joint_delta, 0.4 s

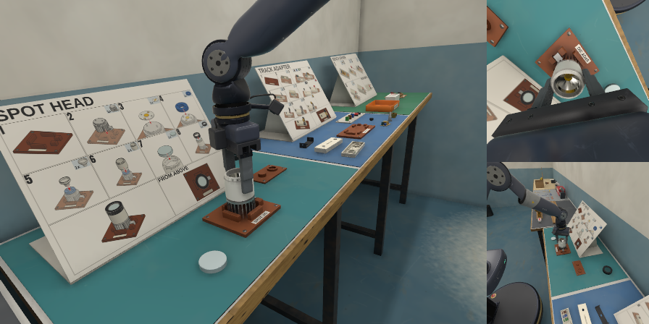R joints -22 53 71 0 55 -49, 556 203 78, 1 0 -100, -95 32 -1, 57. Torso joints 502. Base. Camera 188 565 308, 65 -67 -35, -74 -67 -8

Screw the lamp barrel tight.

R501501500504502993490 B500500500
